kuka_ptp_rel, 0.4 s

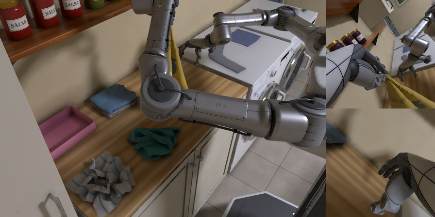R joints 56 66 -52 105 -138 57 -124, 694 -252 143, 26 2 -97, 96 6 26, 74, tips 11 6 134, 25 96 135, 7 96 135, -12 97 132. L joints 87 49 -48 94 110 -57 -11, 670 -7 441, 8 -36 -93, -22 90 -37, 0, tips 19 -52 131, 28 -63 137, 7 -62 136, -11 -54 131. Torso joints 755. Base. Camera 128 864 915, 41 -63 -67, -84 -54 0

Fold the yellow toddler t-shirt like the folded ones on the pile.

R: PTP_REL {A1 -0.64, A2 -0.37, A3 -0.06, A4 -0.20, A5 -0.80, A6 -0.38, A7 0.22}
R: GRIP(73.7)
L: PTP_REL {A1 0.30, A2 -0.20, A3 0.24, A4 -0.50, A5 0.11, A6 -0.44, A7 -0.04}
SET_torso({t1 6.9})
